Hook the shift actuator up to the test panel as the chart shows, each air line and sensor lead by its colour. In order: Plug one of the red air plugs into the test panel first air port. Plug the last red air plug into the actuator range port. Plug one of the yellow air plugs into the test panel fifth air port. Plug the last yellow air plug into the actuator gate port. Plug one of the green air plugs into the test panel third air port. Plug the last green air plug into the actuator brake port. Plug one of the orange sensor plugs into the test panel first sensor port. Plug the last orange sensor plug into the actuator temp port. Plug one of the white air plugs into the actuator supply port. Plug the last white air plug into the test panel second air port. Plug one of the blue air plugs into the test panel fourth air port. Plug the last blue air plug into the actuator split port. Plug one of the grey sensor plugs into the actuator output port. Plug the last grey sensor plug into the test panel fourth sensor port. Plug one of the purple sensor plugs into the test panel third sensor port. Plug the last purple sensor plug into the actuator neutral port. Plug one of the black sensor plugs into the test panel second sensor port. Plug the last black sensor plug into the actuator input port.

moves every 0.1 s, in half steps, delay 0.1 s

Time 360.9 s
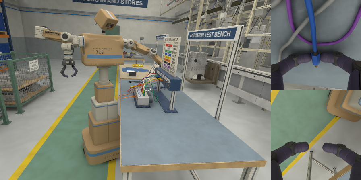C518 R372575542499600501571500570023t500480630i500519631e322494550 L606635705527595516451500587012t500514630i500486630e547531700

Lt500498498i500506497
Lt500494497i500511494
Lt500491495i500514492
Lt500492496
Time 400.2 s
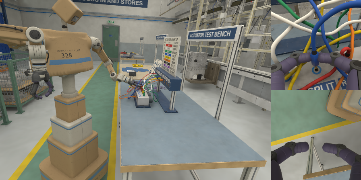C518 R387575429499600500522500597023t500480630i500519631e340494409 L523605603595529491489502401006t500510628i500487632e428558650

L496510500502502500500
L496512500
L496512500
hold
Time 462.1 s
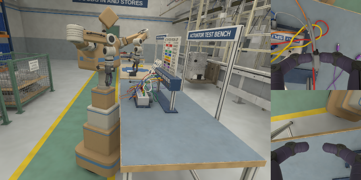C518 R459575498499600500510500600023t500480630i500519631e415493473 L501576631492599506469492595009t500513629i500487630e523479671

L467474387491556496500
L472474386491552496500
L477474390491548496500e452482415
L481474391493542494500
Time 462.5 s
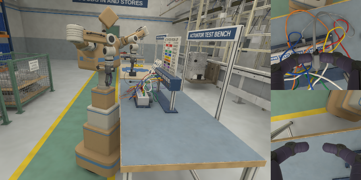C518 R459575498499600500510500600023t500480630i500519631e415493473 L493570603497600502516498599009t500513629i500487630e513474643

L486478404495532495500
L492486440497518497500
L496494481
hold
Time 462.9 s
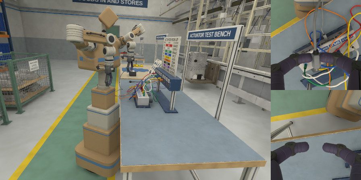C518 R458575498499600500510500600023t500480630i500519631e415493473 L490567586499600501535499594009t500513629i500487630e506473633

hold
L499498504498500500500
hold
hold
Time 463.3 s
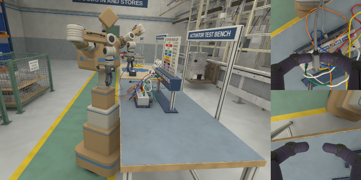C518 R459575498499600500509500600023t500480630i500519631e415493473 L491567586500600500535500594009t500513629i500487630e506473634

hold
hold
hold
hold
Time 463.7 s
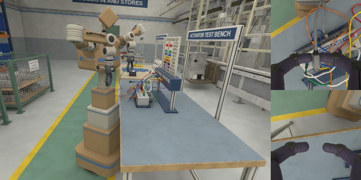C518 R459575498499600500510500600023t500480630i500519631e415493473 L491567586500600500535500594009t500513629i500487630e507473634

B501497501
B503491503
B507483507
B511474510
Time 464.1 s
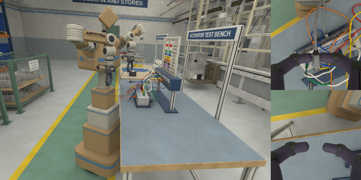C518 R459575496499600500509500600023t500480630i500519631e416494469 L491567584500600499535501594009t500513629i500487630e506473630

B514465513
B516458516
B519451519
B522446520
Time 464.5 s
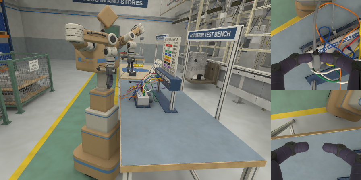C518 R464575481499600500505500600023t500480630i500519631e423494450 L492567570500600499531501595009t500513629i500487630e505473615

B523443522
B525438524
B526436524
B527434525
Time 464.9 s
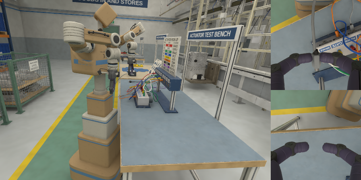C518 R471575460499600500499500600023t500480630i500519631e431494430 L494567550500600500525500597009t500513629i500487630e505473599

B527433526
B526435525
B526435524
B524440522
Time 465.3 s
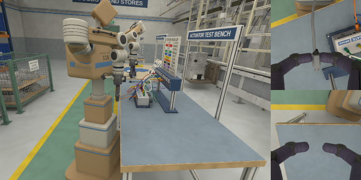C518 R484575430499600500491500600023t500480630i500519631e448493394 L499567522500600500517500599009t500513629i500487630e506473569

B522445521
B520450519
B518455517
B515463514
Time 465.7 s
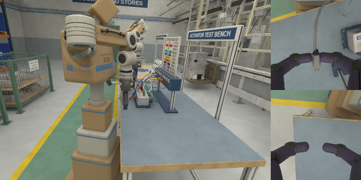C518 R495575410499600500485500599023t500480630i500519631e461493373 L505567502500600500511500599009t500513629i500487630e508473551

B512470512
B509478508
B505487505
hold
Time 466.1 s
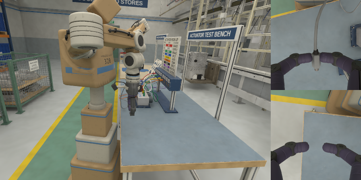C518 R501575400499600500482500598023t500480630i500519631e466493364 L508567493500600500508500600009t500513629i500487630e510473544

hold
hold
hold
hold
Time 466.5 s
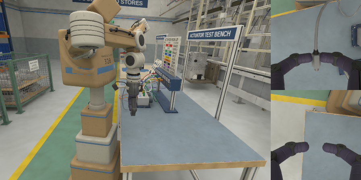C518 R501575399499600500481500598023t500480630i500519631e467493363 L508567492500600499508501600009t500513629i500487630e510473543

hold
hold
hold
hold
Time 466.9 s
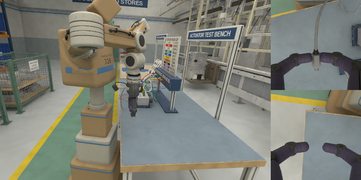C518 R501575399499600500481500598023t500480630i500519631e467493363 L508567492500600500508500600009t500513629i500487630e510473543

hold
hold
hold
hold
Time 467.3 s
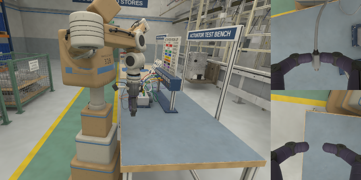C518 R501575399499600500481500598023t500480630i500519631e467493363 L508567492500600500508500600009t500513629i500487630e510473543

hold
hold
hold
hold
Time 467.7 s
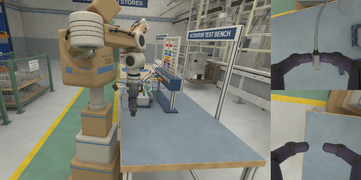C518 R501575399499600500481500598023t500480630i500519631e467493363 L508567492500600500508500600009t500513629i500487630e510473543

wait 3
L524500523500498500500
L553504544501496498500
L574506560499494497500
L584506566500492496500
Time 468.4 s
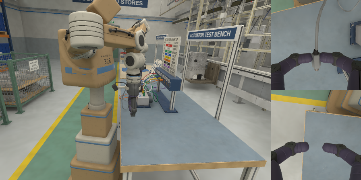C518 R501575399499600500481500598023t500480630i500519631e467493363 L515568498500600500506500600009t500513629i500487630e513474550

L587506570501490494500
L588508573501490494500
L584514575499490493500e511510545
L575522579499490493500e510514543
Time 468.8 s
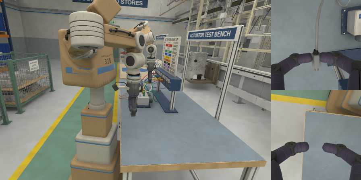C518 R501575399499600500481500598023t500480630i500519631e466493363 L535570512504600500499500600009t500513629i500487630e515476561

L568528582501490494500e511520545
L561534583501490494500e511526545
L554532572501492494500e512532536
L549530560500494496500e513540530
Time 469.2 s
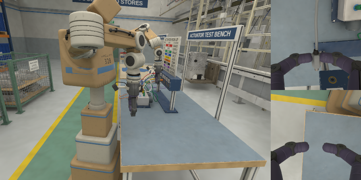C518 R501575399499600500481500598023t500480630i500519631e466493363 L548576527507600500492500600009t500513629i500487630e517479568

L546522540e512536511
L543516522499498497500e512532495
L526508508e507518492
R497498501 Le503508495
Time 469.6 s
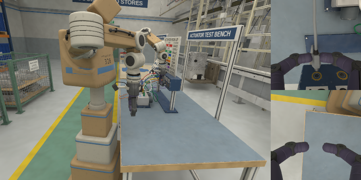C518 R501575399499600500481500598023t500480630i500519631e466494363 L560582536509600501489500599009t500513629i500487630e520487572

hold
L496496502
hold
hold
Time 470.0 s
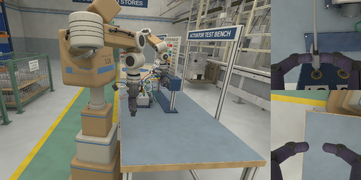C518 R501575399499600500481500598023t500480630i500519631e466494363 L560582536509600501489500599009t500513629i500487630e520487572

L498498503
hold
L495498504
hold
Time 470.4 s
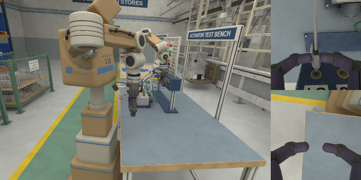C518 R501575399499600500481500598023t500480630i500519631e466494363 L560582536509600501489500599009t500513629i500487630e520487572

hold
hold
hold
hold
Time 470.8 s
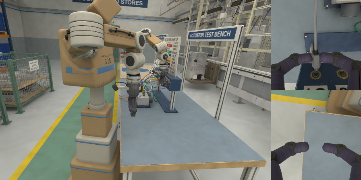C518 R501575399499600500481500598023t500480630i500519631e466494363 L560582536509600501489500599009t500513629i500487630e520487572

hold
hold
hold
hold
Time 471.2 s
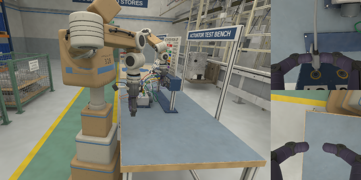C518 R501575399499600500481500598023t500480630i500519631e466494363 L560582536509600501489500599009t500513629i500487630e520487572

L508498502
L516498500501500498500
L514498499
L510498503
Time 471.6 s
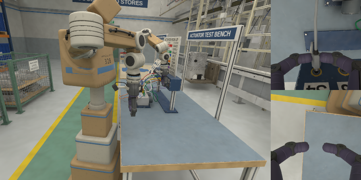C518 R501575399499600500481500598023t500480630i500519631e466494363 L563582536510600501489500599009t500513629i500487630e520488570

L509498505
L507498504e503512495
Le503510495
hold
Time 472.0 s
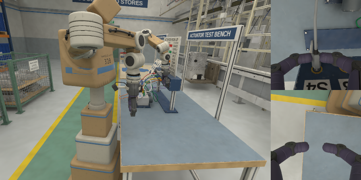C518 R501575399499600500481500598023t500480630i500519631e466494363 L564582536510600501489500599009t500513629i500487630e520489570

L502496504
hold
hold
hold
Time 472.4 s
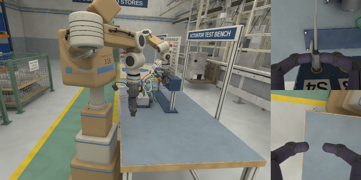C518 R501575399499600500481500598023t500480630i500519631e466494363 L564582536510600501490500599009t500513629i500487630e520489570

L505498503
L510498503
L511496504
L513496505
L516498504
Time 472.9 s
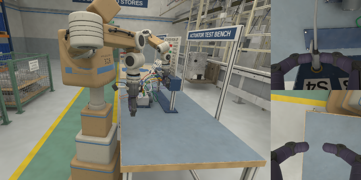C518 R501575399499600500481500598023t500480630i500519631e467494363 L565582536510600501489500599009t500513629i500487630e521489569

L518498505
hold
Lt500487492i500521486
hold
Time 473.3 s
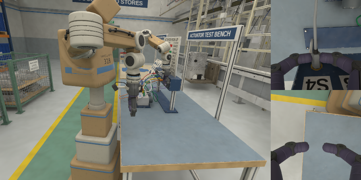C518 R501575399499600500481500598023t500480630i500519631e467494363 L566582536510600501490500599009t500513628i500487630e521490568

hold
L501498503
L494498503
L494498503
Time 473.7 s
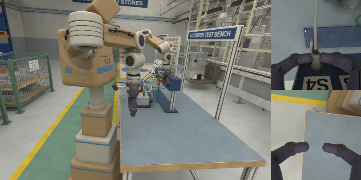C518 R501575399499600500481500598023t500480630i500519631e467494363 L566582536510599501490500599009t500513629i500487629e521490568

hold
hold
L492498502
hold
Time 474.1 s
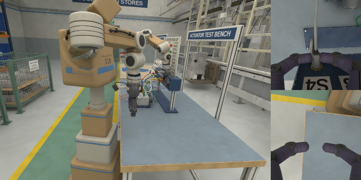C518 R501575399499600500481500598023t500480630i500519631e466494363 L566582536510599501489500599009t500513629i500487629e521489569

L492498502
hold
hold
L496496502
hold
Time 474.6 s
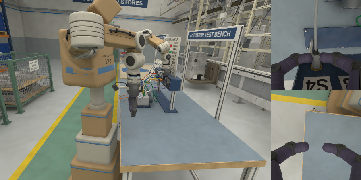C518 R501575399499600500481500598023t500480630i500519631e466494363 L566582536510599501489500599009t500513629i500488629e521489570

hold
hold
L496498502
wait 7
Lt500489493i500517491
Lt500496498i500507497
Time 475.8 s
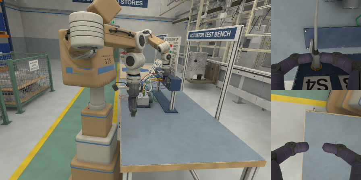C518 R501575399499600500481500598023t500480630i500519631e466494363 L566582536510600501489500599009t500513629i500487629e521489569

Lt500501500i500499500
Lt500503500i500498500
Lt500505500i500496500
Lt500506500i500495500
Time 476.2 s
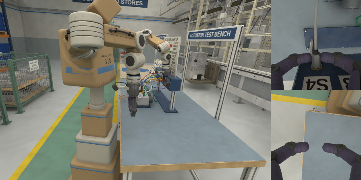C518 R501575399499600500481500598023t500480630i500519631e466494363 L566582536510600501489500599014t500516629i500485630e521489569

Li500494500
Lt500502500i500497500
hold
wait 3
L488460500t500500501
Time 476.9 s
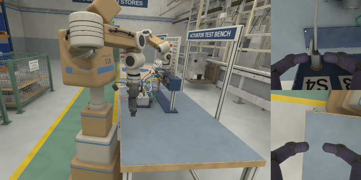C518 R501575399499600500481500598023t500480630i500519631e466494363 L566582536510600501489500599024t500521629i500480630e521489569

L475424500500504500500
L458420501502528497500
L446440502503556495500
L445462499506574494500
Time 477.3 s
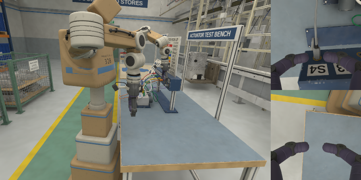C518 R501575399499600500481500598023t500480630i500519631e466494363 L561570536511599501498500600024t500521630i500480630e518481573

L450476495508584493500e479464516
L458488490510588494500e484470505
L461492487511588493500e486476501
L466494487513588494500
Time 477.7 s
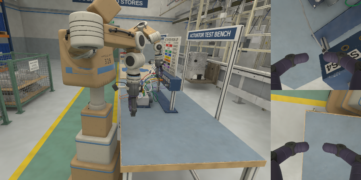C518 R501575399499600500481500598023t500480630i500519631e466494363 L551565534517599498553493584024t500521630i500480630e513473578

L470496488513586494500
L475496488513586494500
L476498489516586493500
L477498487516588493500e493484484
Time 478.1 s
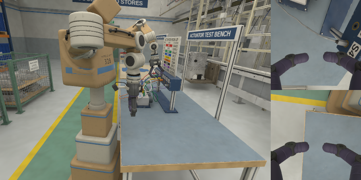C518 R501575399499600500481500598023t500480630i500519631e466494363 L545564531520598496594481527024t500521630i500480630e510468578

L480498486516584493500
L483498486517584494500
L485498487517586494500
L486498485517586494500e501500489
